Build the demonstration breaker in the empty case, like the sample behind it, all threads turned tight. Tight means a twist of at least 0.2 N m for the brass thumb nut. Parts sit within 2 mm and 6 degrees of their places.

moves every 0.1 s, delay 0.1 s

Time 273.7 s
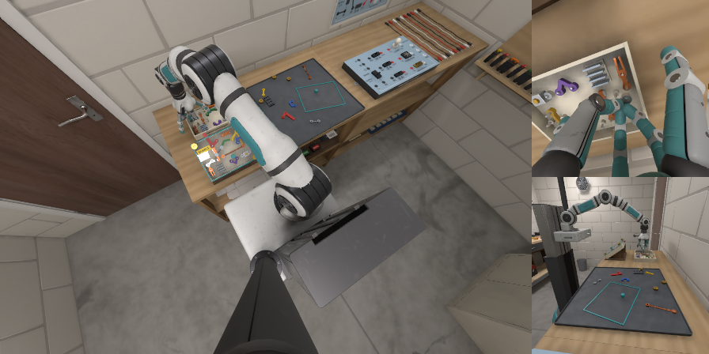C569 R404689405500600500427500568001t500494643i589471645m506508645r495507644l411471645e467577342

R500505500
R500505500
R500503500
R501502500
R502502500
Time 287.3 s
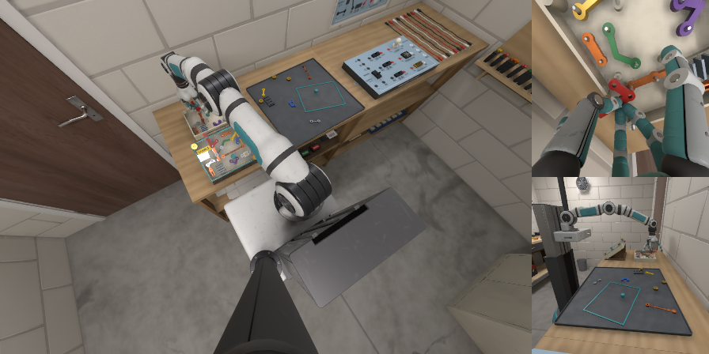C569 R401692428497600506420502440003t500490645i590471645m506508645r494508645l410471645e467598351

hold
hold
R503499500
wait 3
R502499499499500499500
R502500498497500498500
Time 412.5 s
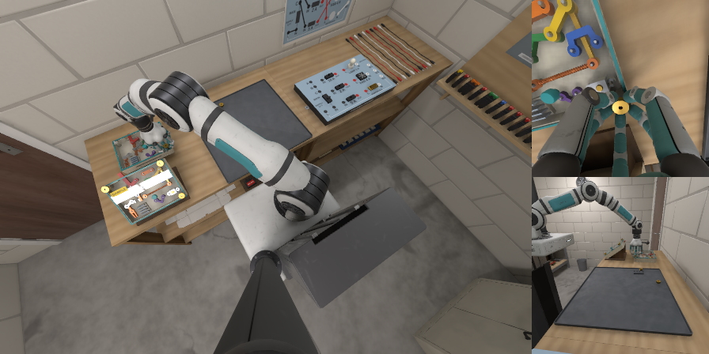C569 R375693366500600500575500434022t500481648i520494647m512516646r489515647l482494647e453579324

Rt500503499i498500499m499500500r501499499l502501499
R502499499500504500500t500508497i493502496m497496497r504495496l508502496
R502499500500522501500t500512495i486504493m493491493r507490493l514505493
R502499500500541501500t500513493i483505491m491488491r509487491l516505490
R502499499500551500500i484505492r508488492l516504491
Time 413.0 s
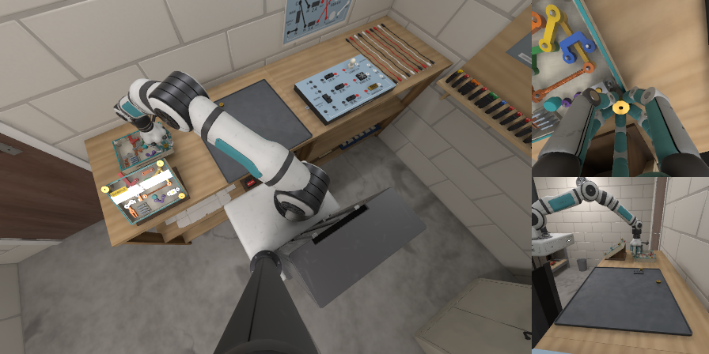C569 R375693366499600500550500414019t500482647i519494646m511515646r491513646l484496647e453579324

R502498499500553500500i485505492l516503491
R502498499500553500500m492489493
R502498499500552500500
R503498499499552500500
R503498498499553500500
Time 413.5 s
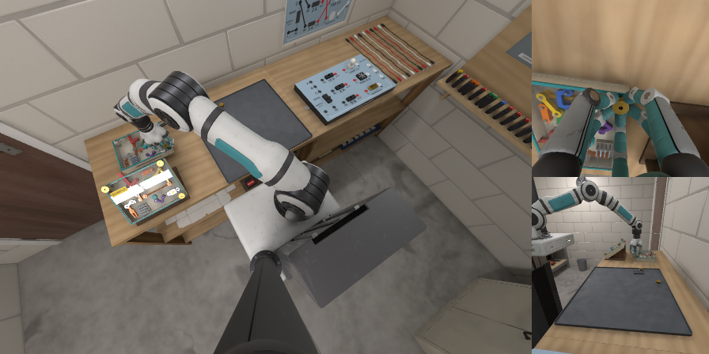C569 R375693366499600501455500411019t500482647i518495646m511515646r490513646l484496647e453579324

R502498498499553500500
R502498498500553500500
R502498498500553500500i486503493l516502491
R502498498499552500500
R502498498499552500500
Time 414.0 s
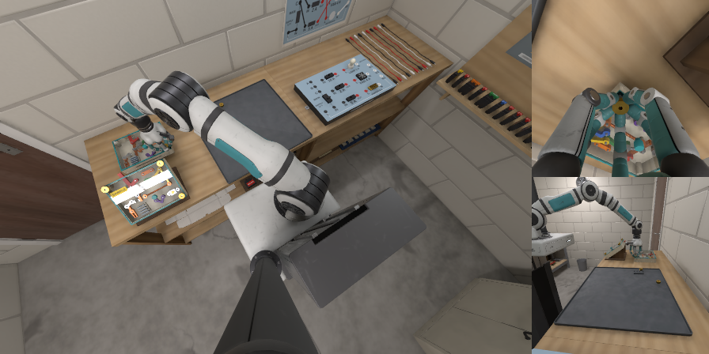C569 R375693366500600501401500489019t500482647i518495646m511515646r490513646l483496647e453579323

R502498497499553500500
R502498497500553500500
R501498497500552500500r510488492l517501491
R501498497500552500500
R501498497499553501500
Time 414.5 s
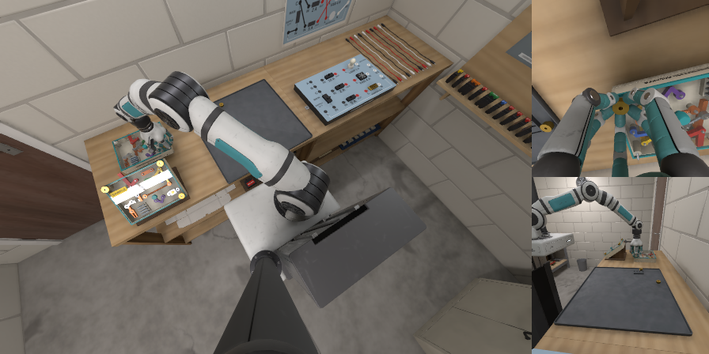C569 R375693366501600501436500577019t500483647i518495646m511515646r490513646l483495647e453579323

R501498497500553501500
R501498498500553500500
R500498498500552500500
R500498498500552501500
R500498498500553501500i485501492
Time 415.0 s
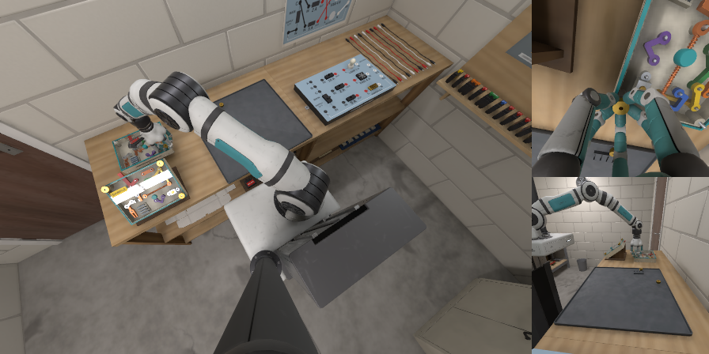C569 R375693366500600501529499596019t500483646i518495646m511515646r490514646l484495647e453579323

R500498498500553501500
R500498498500552501500
R500498499500552501500
R500498499500553500500
R500498499500553500500m490489492
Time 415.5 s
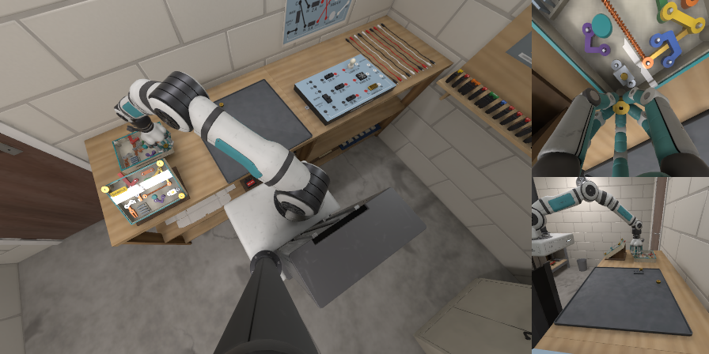C569 R375693366500600500596499528019t500483647i519494646m512515646r491513646l484495646e452579324

R500498499500552501500t500511495i486502493l515501492
R501498499500538501500t500505498i493501497m495495497r504494497l508500497
Rt500500499i499500500m501500500r500500501l500501500
R501498500500489500500t500500499i501500500r500501500l499500500
R501498500500465500500t500500499m500501500r499501500
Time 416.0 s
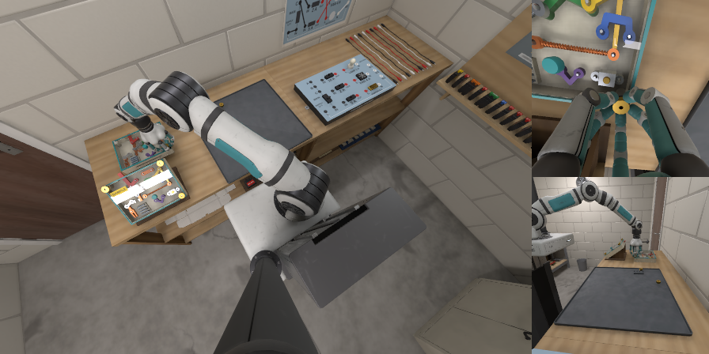C569 R375693366500600500599500483022t500481647i520494647m513516646r490514647l483495647e453579324

R501499499500452500500t500500499i500499499m500500499l499499499
R501499499500448500500t500499500i501499499m501501499r499501499l499499499
R501499500500447500500t500494500i504498499m504504499r497505499l494498500
R501499500500448500500i505498500m504505500r497507499
R502499500500448500500i503499500m504505500
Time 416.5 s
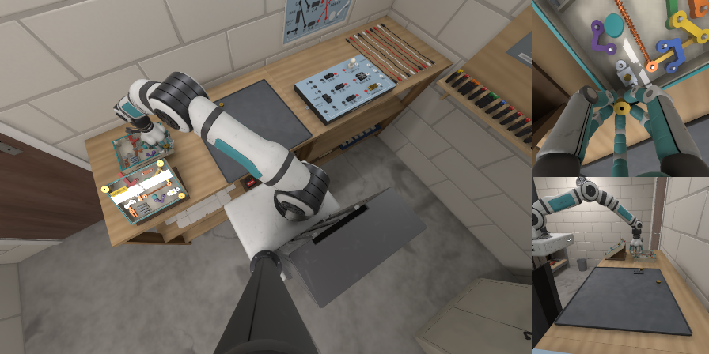C569 R374693366500600500571500570031t500476646i524493646m515520646r487518646l479493646e452579324

R502499499500448500500m501502501r498502501
R502498500500448501500i499500501m499499501l499499500
R501498500500448500500
R502499500500448500500i499500500m498498500r500499500
R502499499500448500500
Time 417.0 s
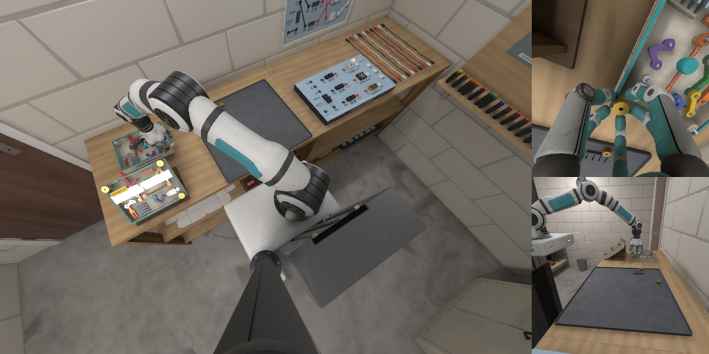C569 R375693366500600500480500598035t500475646i524492647m516521647r485520647l477492647e453579324

R501499500500448500500
R501499499500448500500
R502499499500448500500
R502498500500448500500
R501498500500448500500
